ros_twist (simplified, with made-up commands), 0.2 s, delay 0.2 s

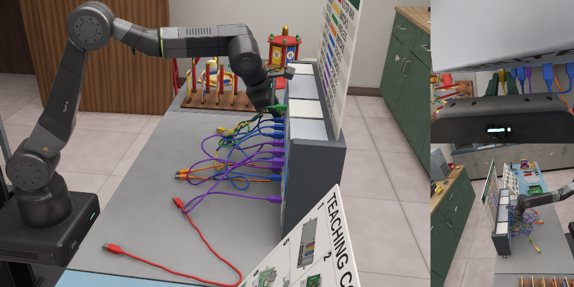R 726 168 142, 40 44 -80, -2 -88 -48, 17. Base. Camera 699 -855 591, -13 87 -48, 99 14 0

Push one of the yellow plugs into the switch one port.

twist: {linear: {x: 0.010, y: 0.000, z: 0.001}, angular: {x: 0.00, y: 0.00, z: 0.00}}
gripper: {position: 0.000}
cmd_vel: {linear: {x: 0.000, y: 0.000}, angular: {z: 0.00}}
